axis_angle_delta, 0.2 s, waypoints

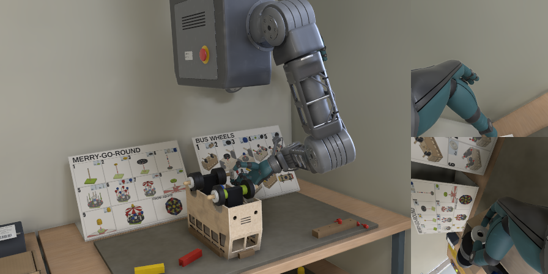R 71 115 191, -97 21 14, -1 50 -87, 18, tips 17 24 106, 17 70 107, 7 44 66, -10 41 59. L 495 190 552, 0 0 -100, -100 0 0, 96, tips 15 12 123, 21 -106 124, 4 -106 125, -13 -107 122. Base. Camera -603 -1075 589, 43 88 -19, 89 -45 -6

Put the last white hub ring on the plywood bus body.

right position: -0.3 0.0 0.0; rotation: 0.16 0.69 -0.70 0.7; gripper: 0.3; thumb: 0.0 0.3 -0.1; index: 0.1 -0.4 -0.1; middle: 0.0 0.0 0.1; ring: 0.0 0.0 0.0
left position: 0.0 0.0 0.0
base: 0.0 0.0 0.0
